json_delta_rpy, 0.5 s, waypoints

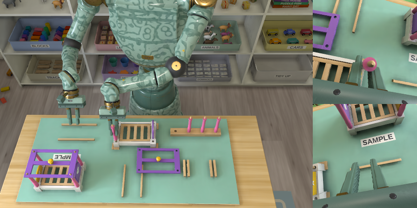R 509 -280 150, 57 9 -82, 14 -99 -1, 23. L 527 -92 127, 55 8 -83, 14 -99 0, 13. Base. Camera 1188 224 1273, -59 -11 -80, -15 99 -2

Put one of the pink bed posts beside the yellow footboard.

{"right": {"position": {"x": -0.1, "y": 0.4, "z": 0.4}, "rotation": {"roll": 0.8, "pitch": -0.4, "yaw": -0.1}}, "left": {"position": {"x": 0.4, "y": 0.0, "z": -12.6}, "rotation": {"roll": -0.6, "pitch": -0.1, "yaw": 0.2}, "grip": 0.00}, "base": {"forward": 0.2, "left": -0.3, "turn_left": 0.0}}
